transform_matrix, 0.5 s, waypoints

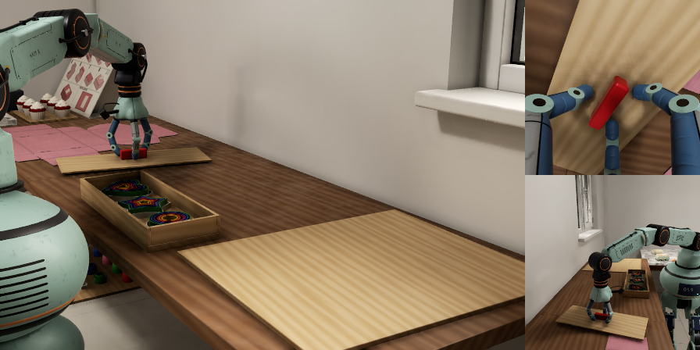R 476 -504 872, 0 0 -100, 98 -20 0, 54, tips 0 -35 146, 30 18 146, -30 17 146. Base. Camera -1316 234 1325, 81 -52 -26, -54 -84 0
matrix: 0.200 0.980 -0.004 0.476 0.980 -0.200 0.002 -0.504 0.001 -0.005 -1.000 0.872; gripper: 0.054; thumb: 0.000 -0.035 0.146; index: 0.030 0.018 0.146; middle: -0.030 0.017 0.146
base: 0.000 0.000 0.000

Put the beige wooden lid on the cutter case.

matrix: 0.200 0.980 -0.004 0.476 0.980 -0.200 0.002 -0.503 0.001 -0.004 -1.000 0.872; gripper: 0.028; thumb: 0.000 -0.021 0.146; index: 0.019 0.011 0.146; middle: -0.018 0.011 0.146
